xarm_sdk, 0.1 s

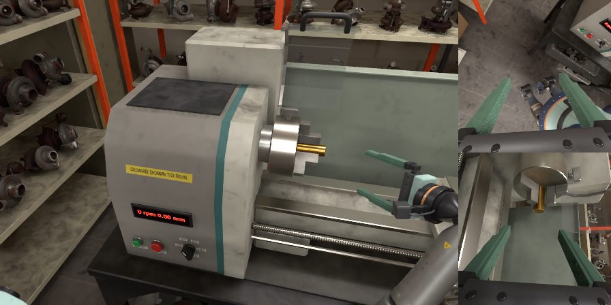R 182 -691 1224, 96 -10 -26, 23 -26 94, 80. L 374 243 1316, 26 -35 -90, -20 -93 31, 80. Camera -141 -146 1678, 70 -41 -58, -51 -86 -1
right.set_servo_cartesian([181.6, -690.8, 1223.7, 105.6, -13.0, 80.6])
right.set_gripper_position(846)
left.set_servo_cartesian([373.6, 243.2, 1316.1, 161.2, -18.1, -6.2])
left.set_gripper_position(850)

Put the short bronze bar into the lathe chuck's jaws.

finish()
